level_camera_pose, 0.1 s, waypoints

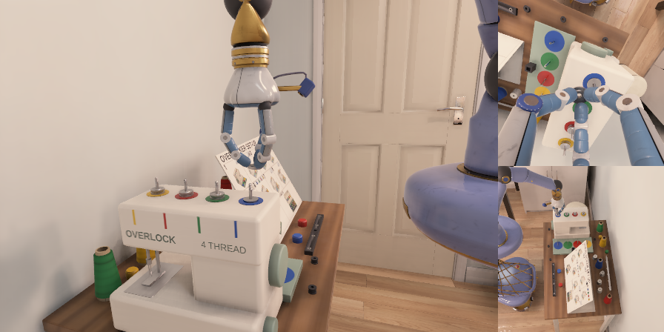R 4 107 511, 0 100 1, -50 1 -87, 11, tips 0 -14 146, 12 6 146, -11 7 145. Base. Camera 414, -1 23 97, 100 4 0
R501527378500600501450501413011t500500500i500500500m500500500 B500500500

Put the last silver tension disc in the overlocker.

R500528374500600500450500413000t500504498i493497496m506496497
